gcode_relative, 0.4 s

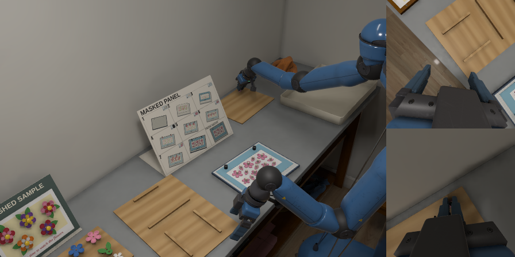R 555 -782 28, 31 -44 -84, -82 -57 0, 9. L 547 262 123, 42 2 -91, 5 -100 0, 94. Base. Camera 536 1093 1107, 13 -80 -59, -99 -12 -4

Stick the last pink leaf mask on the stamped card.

T1 G91 G1 X0.2 Y-0.1 Z8.8 A0.0 B0.0 C0.0 S0.5
